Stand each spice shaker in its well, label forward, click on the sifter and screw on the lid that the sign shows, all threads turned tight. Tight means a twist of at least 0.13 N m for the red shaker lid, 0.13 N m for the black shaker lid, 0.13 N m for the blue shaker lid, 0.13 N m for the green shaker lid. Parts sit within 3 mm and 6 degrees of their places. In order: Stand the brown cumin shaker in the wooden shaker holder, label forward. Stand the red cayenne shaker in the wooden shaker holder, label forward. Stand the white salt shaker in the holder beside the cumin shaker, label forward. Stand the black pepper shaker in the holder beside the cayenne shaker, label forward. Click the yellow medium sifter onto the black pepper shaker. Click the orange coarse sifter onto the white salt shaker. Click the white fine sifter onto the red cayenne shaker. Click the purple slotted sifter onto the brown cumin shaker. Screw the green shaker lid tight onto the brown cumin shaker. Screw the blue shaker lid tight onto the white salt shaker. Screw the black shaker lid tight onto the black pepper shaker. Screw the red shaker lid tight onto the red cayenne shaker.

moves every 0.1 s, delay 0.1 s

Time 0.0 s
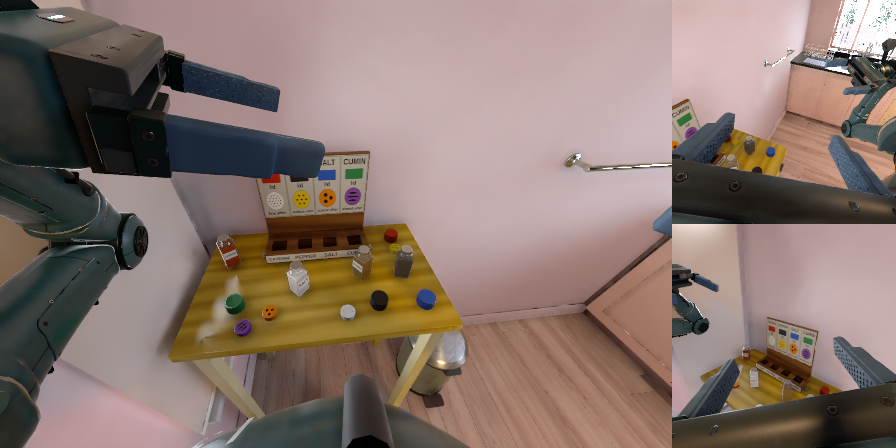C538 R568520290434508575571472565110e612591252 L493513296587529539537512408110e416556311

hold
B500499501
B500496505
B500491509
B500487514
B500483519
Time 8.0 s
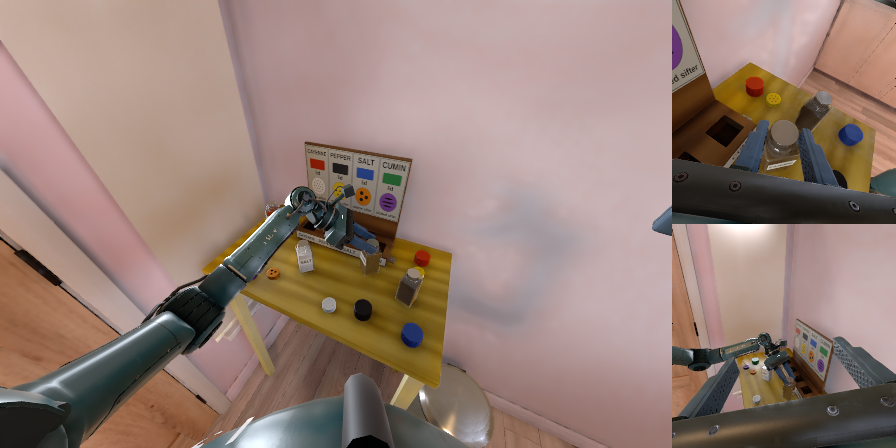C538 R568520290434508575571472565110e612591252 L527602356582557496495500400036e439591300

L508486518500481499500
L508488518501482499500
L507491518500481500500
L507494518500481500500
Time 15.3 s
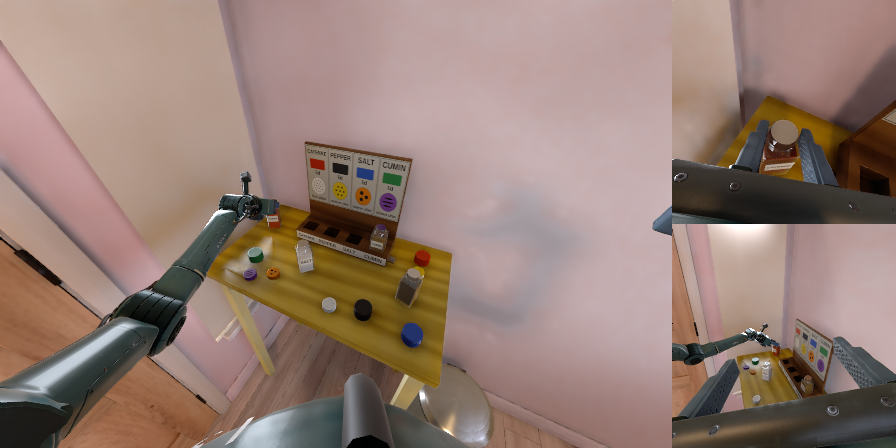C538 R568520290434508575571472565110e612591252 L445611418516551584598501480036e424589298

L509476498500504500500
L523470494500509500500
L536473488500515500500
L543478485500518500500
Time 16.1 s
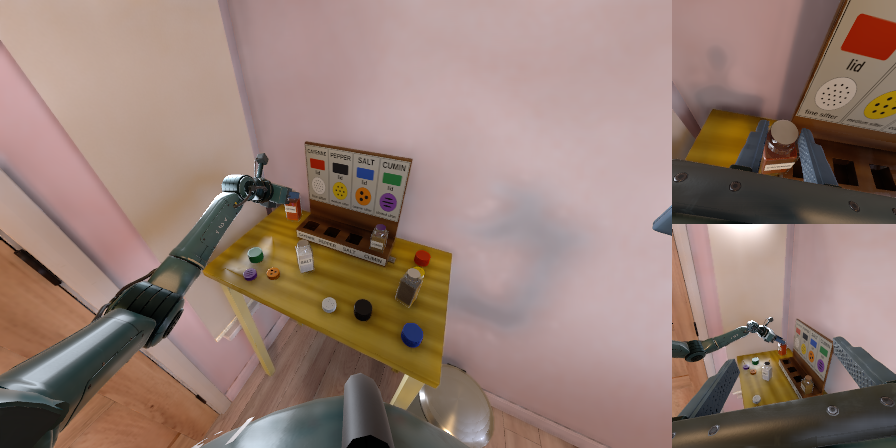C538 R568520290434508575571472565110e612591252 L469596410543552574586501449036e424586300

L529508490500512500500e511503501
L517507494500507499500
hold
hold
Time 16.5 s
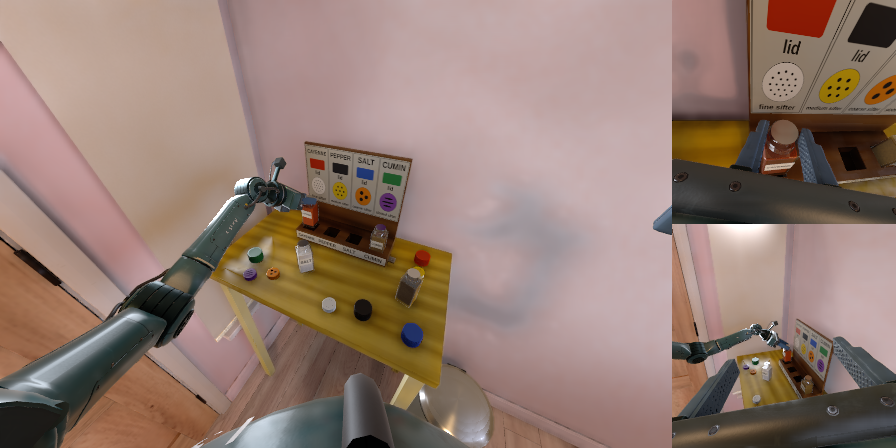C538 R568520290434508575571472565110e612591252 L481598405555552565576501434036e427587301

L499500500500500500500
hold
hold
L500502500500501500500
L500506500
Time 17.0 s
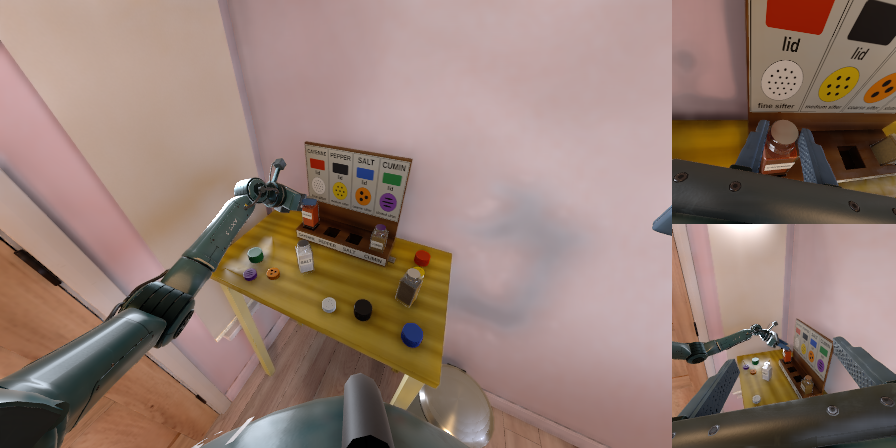C538 R568520290434508575571472565110e612591252 L481599405556552565575501434036e427587301

L500509500500501500500
L500510500
L500507500
hold
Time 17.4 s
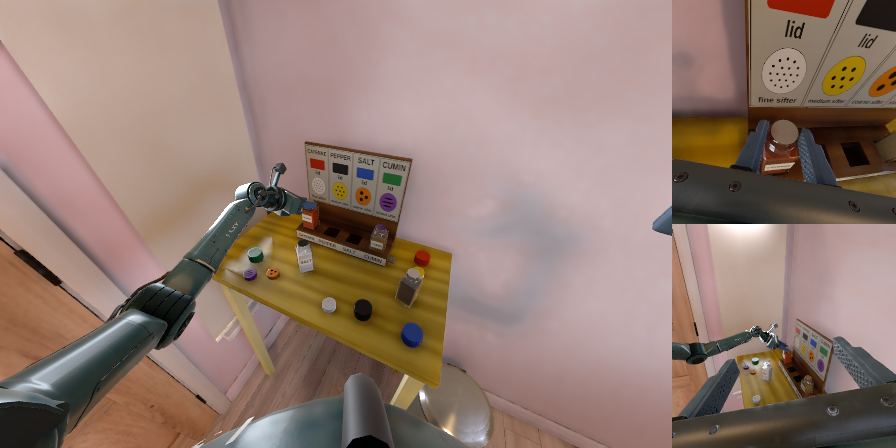C538 R568520290434508575571472565110e612591252 L481603405557552564574501433036e428588300

hold
hold
L500506500
L500513500
L500514500
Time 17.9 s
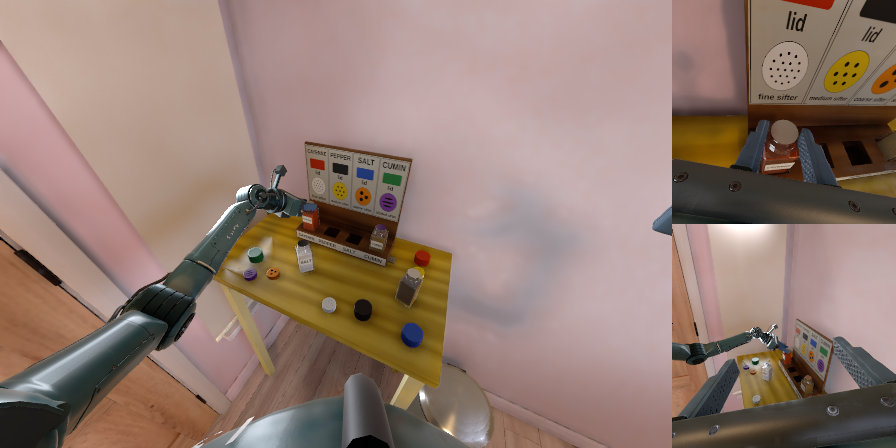C538 R568520290434508575571472565110e612591252 L481605405557552564574501433036e428588300

L500510500500500500519
hold
L500502499
hold
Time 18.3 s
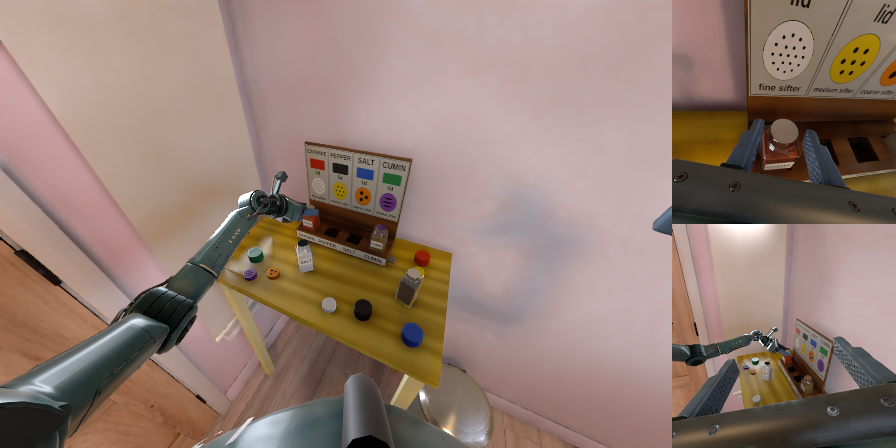C538 R568520290434508575571472565110e612591252 L481608405557552564574501433051e428589300

hold
hold
L496491495
L492483487
L493486474499498501503
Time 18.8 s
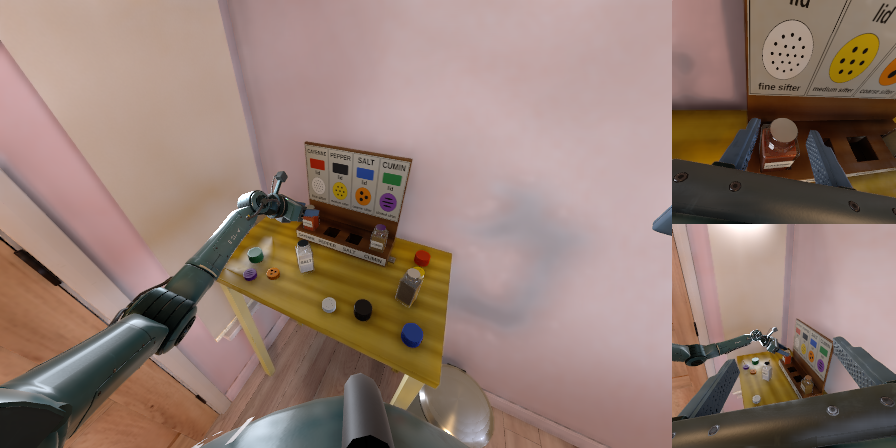C538 R568520290434508575571472565110e612591252 L481607404557552564574501433055e427590299

L496494463499497501500
L498498454498496501500e481522470
L498498448498495502500
L498498445497494502500
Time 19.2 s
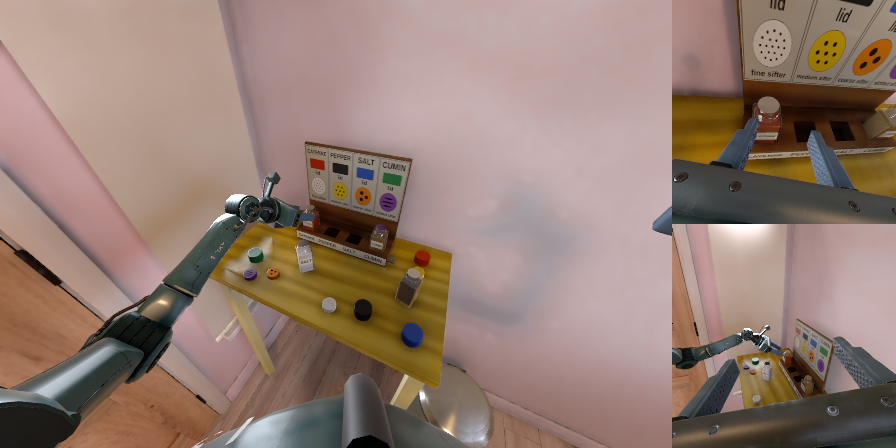C538 R568520290434508575571472565110e612591252 L478602387553554566578501437058e416598286

L499498446497494501500
L499499454498495501500
L498500464498497501500
L499500480
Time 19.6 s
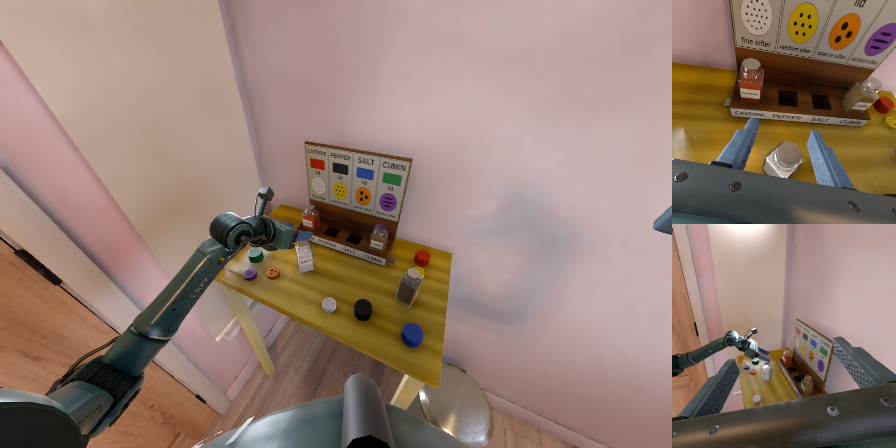C538 R568520290434508575571472565110e612591252 L477602367547557568582501443058e411603276

hold
L500501500500500500500
hold
hold
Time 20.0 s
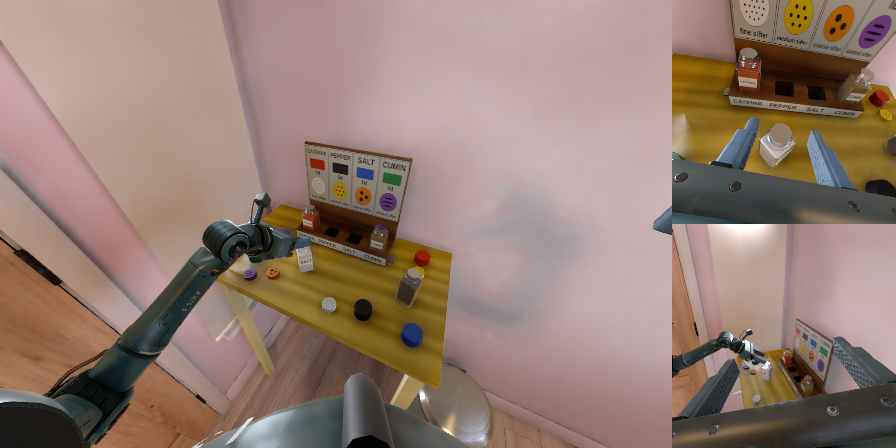C538 R568520290434508575571472565110e612591252 L477601362546558568583501444058e410604273

L503511504
L506521508
L506523508
L505518507
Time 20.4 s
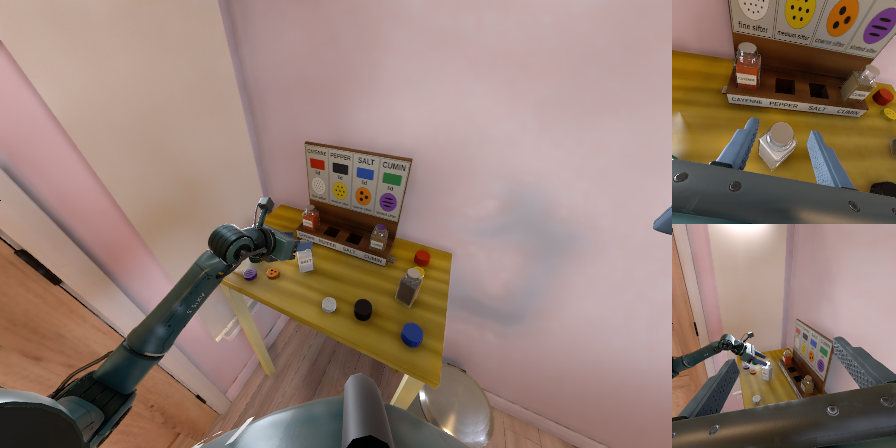C538 R568520290434508575571472565110e612591252 L478606364546558568583501444058e411605273

L503511503
hold
L500500500
L500500500500499500460
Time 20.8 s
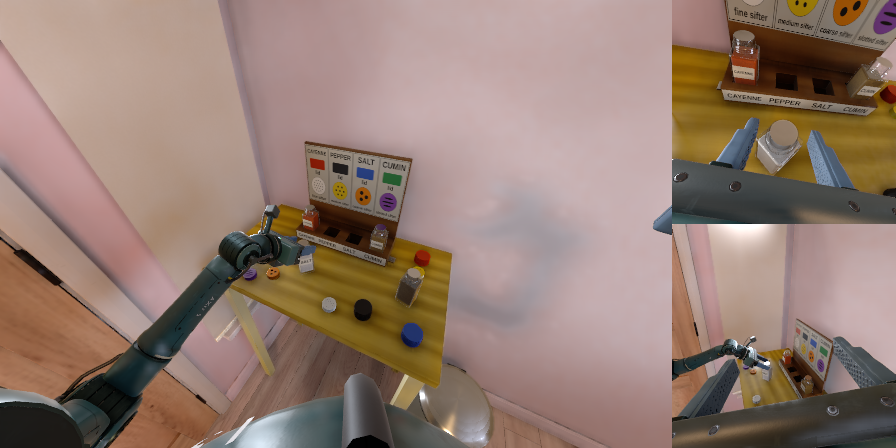C538 R568520290434508575571472565110e612591252 L480611366546557568583501444058e413606272

L500500500500499500460
L500500500500500500460
L500500500500500500460
L499500500500500500462
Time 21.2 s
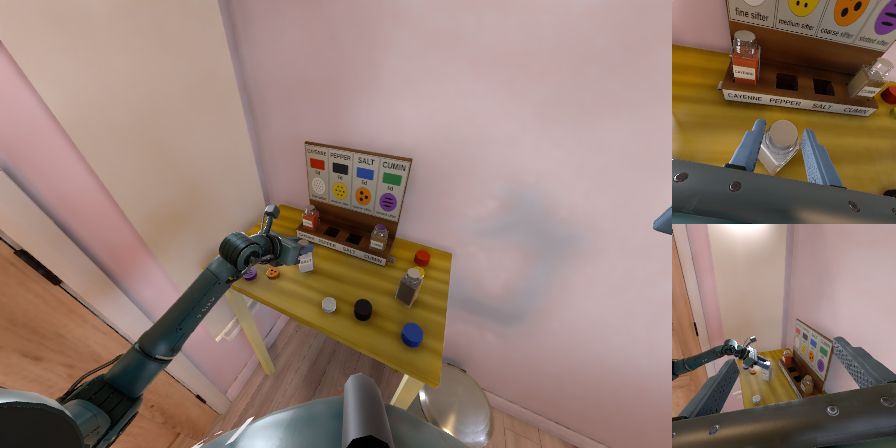C538 R568520290434508575571472565110e612591252 L480611366545557568583501444038e413606272

L500500500
hold
hold
L502489502500502500500
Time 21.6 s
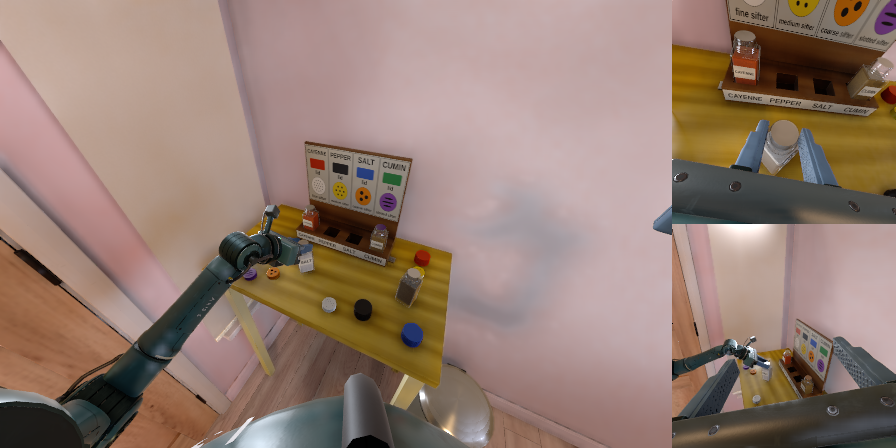C538 R568520290434508575571472565110e612591252 L479611366545557568583501444036e413606272

L507479504500504500500
L516475509500508500500
L525477514500513500500
L530480518500517500500
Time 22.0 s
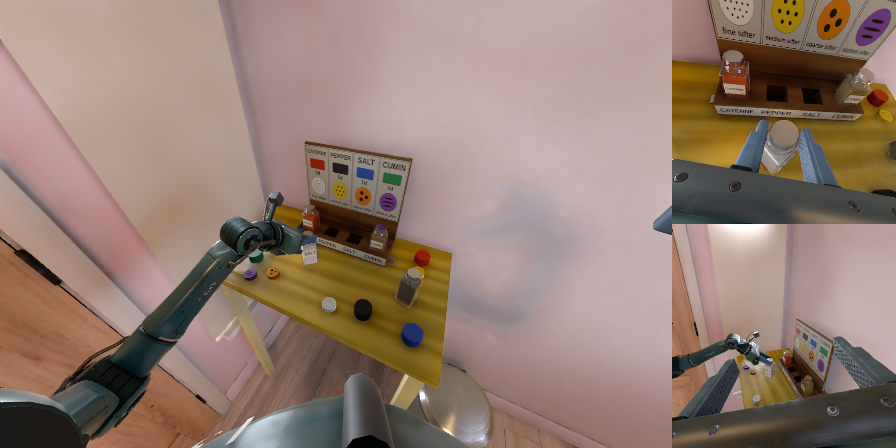C538 R568520290434508575571472565110e612591252 L484603368551558564578501437036e414603278

L532485518500518500500
L531489517500517500500
L531491517501517500500
L531493517500518500500e527482526
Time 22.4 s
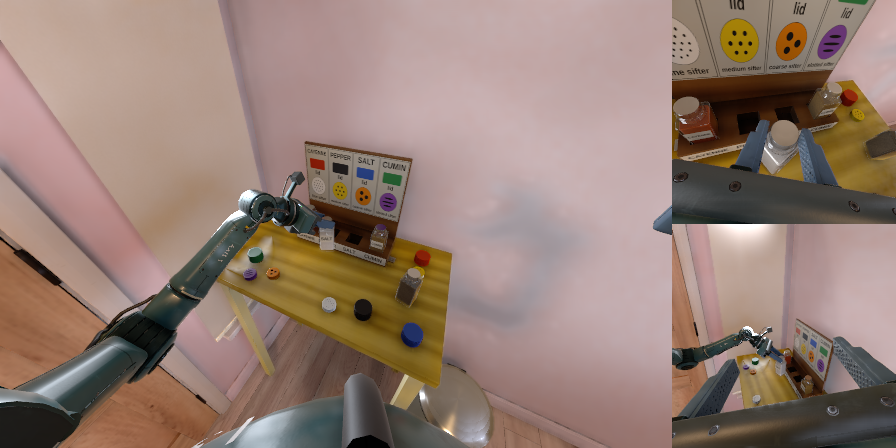C538 R568520290434508575571472565110e612591252 L498598376565558548559501419036e421595292

L531496518500518500500
L530500517500517500500
L529503516501516500500
L524506514501514500500
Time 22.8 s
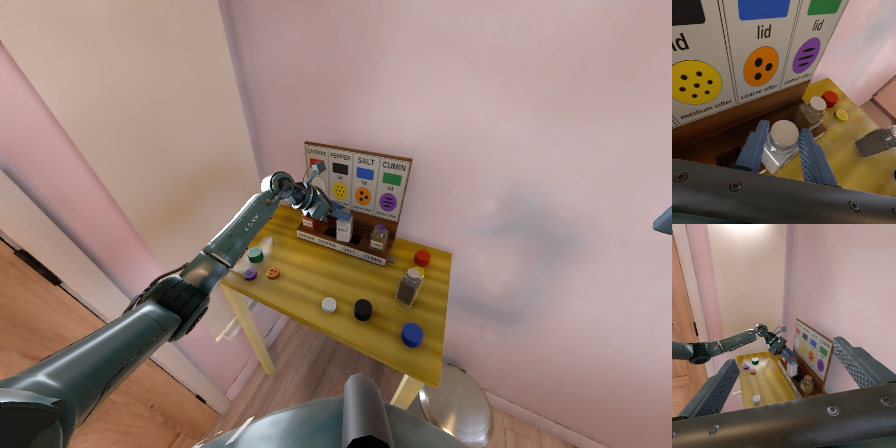C538 R568520290434508575571472565110e612591252 L511597383576558529536500407036e433586303

L518508511500511500500
L510506506500506500500
hold
hold
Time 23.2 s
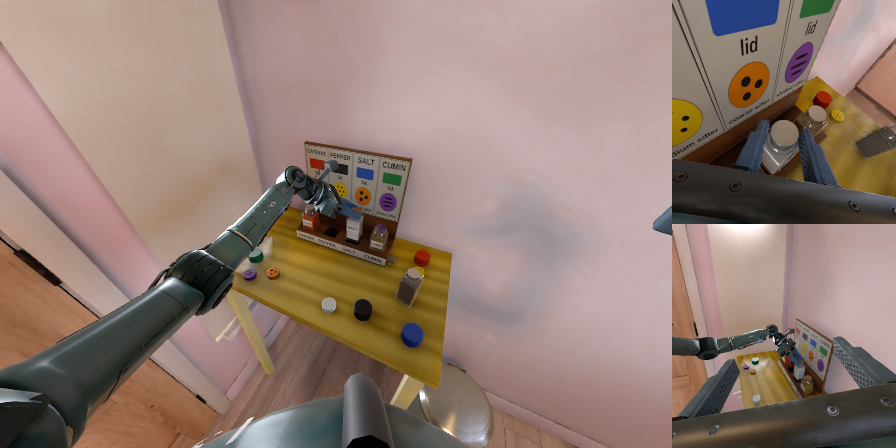C538 R568520290434508575571472565110e612591252 L518599387579558519523501403036e444577309

hold
hold
hold
L500502500500501500500
L500506500
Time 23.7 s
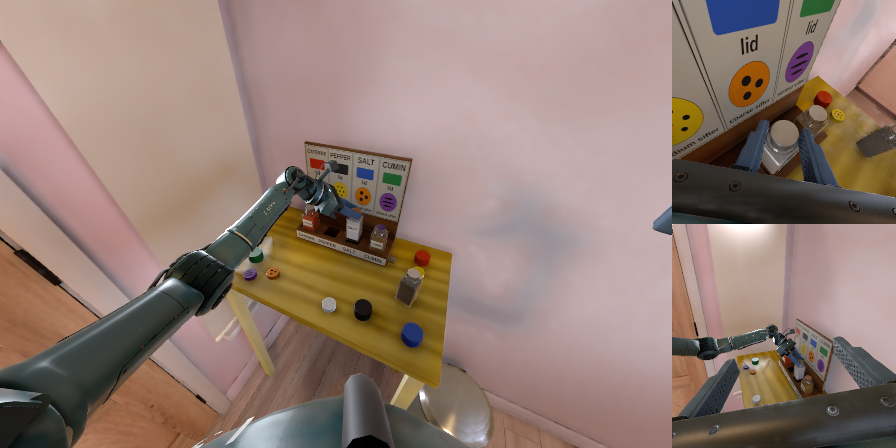C538 R568520290434508575571472565110e612591252 L518599387579558519523501403036e444578309

L500509500
L500510499
L500506499
L500502500
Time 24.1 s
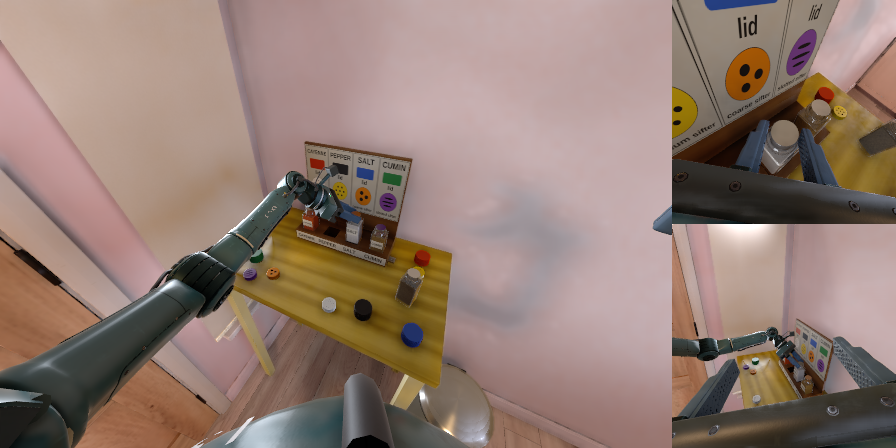C538 R568520290434508575571472565110e612591252 L518603387579558519522501402036e445578308

hold
hold
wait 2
L500507500
L500513500
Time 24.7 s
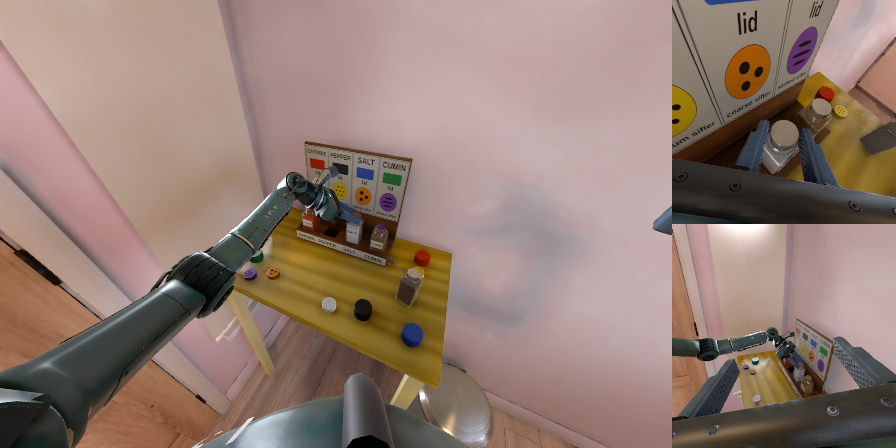C538 R568520290434508575571472565110e612591252 L518603387579558518522501402036e445578308

L500514500
L500510500500500500519
hold
hold
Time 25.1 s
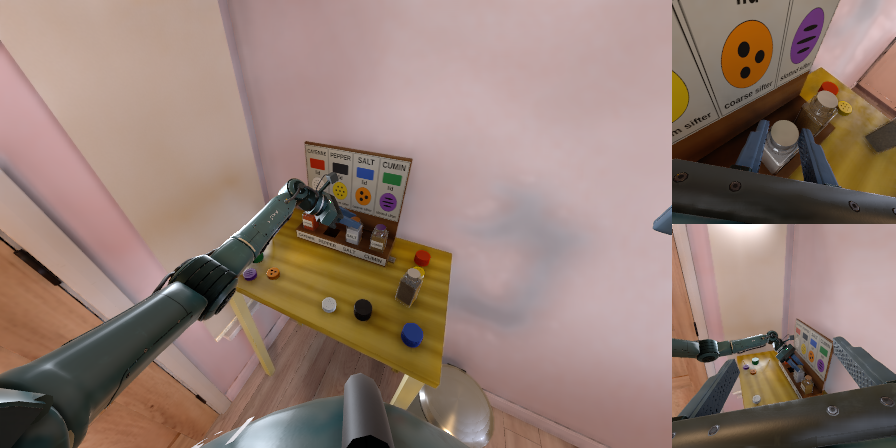C538 R568520290434508575571472565110e612591252 L518608387579558518522501402040e446579308

hold
hold
hold
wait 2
L494492498
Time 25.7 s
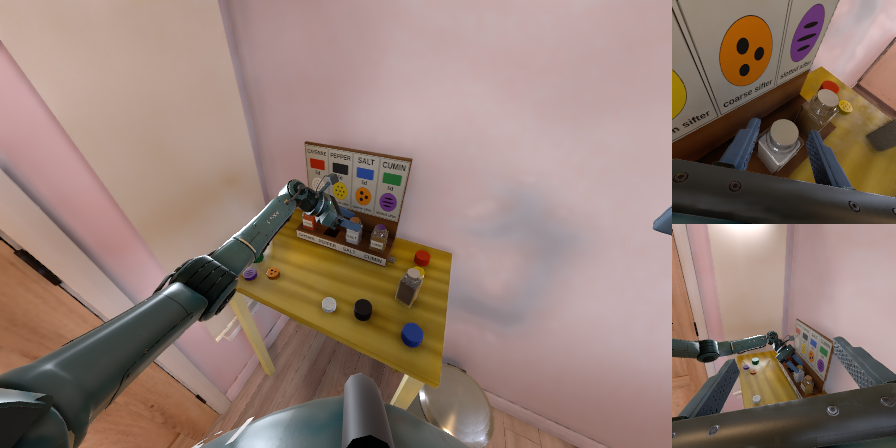C538 R568520290434508575571472565110e612591252 L518609387579558518522501402055e446580308

L488484495500502500503
L486485488500506500500
L488490480500510501500
L488495472500513501500
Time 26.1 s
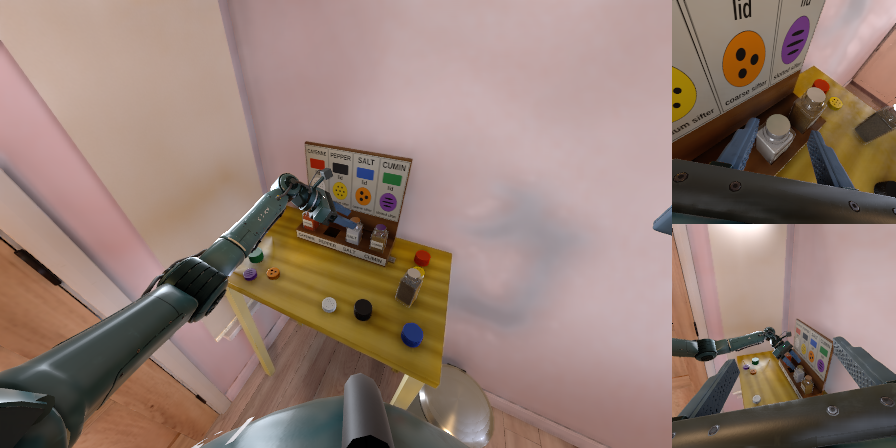C538 R568520290434508575571472565110e612591252 L513604383580559514517501401058e441580307

L486495467500516501500
L485496465499517500500e488507495
L485495465499518500500
L485496465499518501500
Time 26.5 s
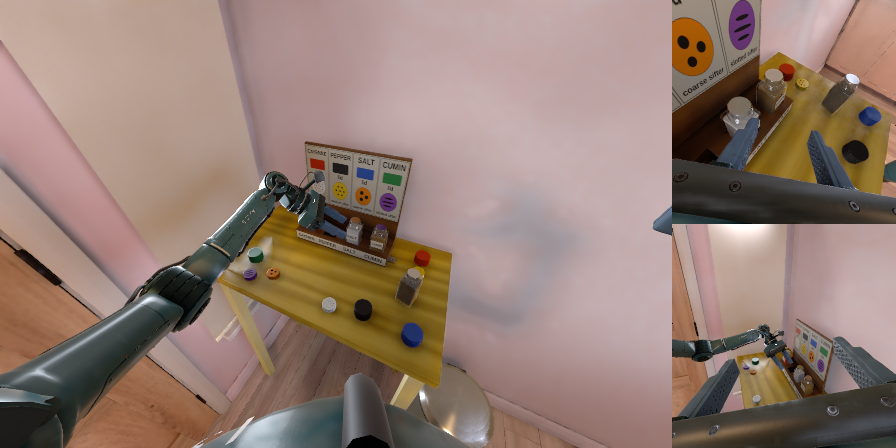C538 R568520290434508575571472565110e612591252 L507602369580560495494500400058e435583305

L484495466500518501500
L484495466500518501500
L485495467500517501500
L487496472500515501500
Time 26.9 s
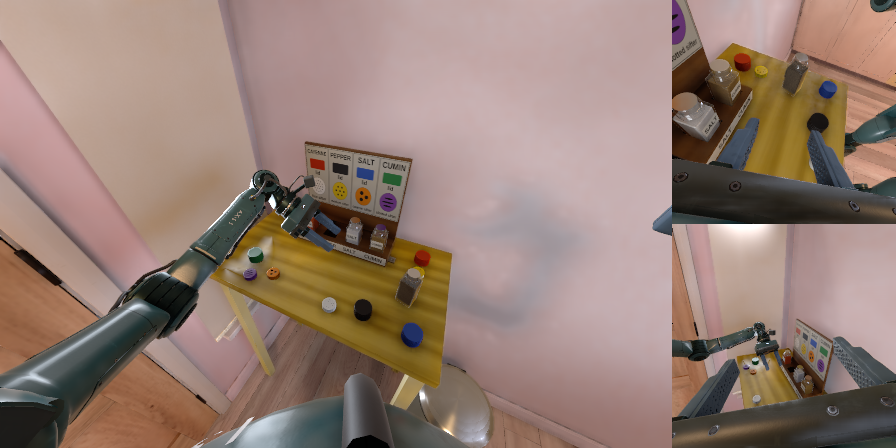C538 R568520290434508575571472565110e612591252 L500599355575561475468500405058e429584303

L489497478499512500500
L494498488
L498500496500502500500
hold
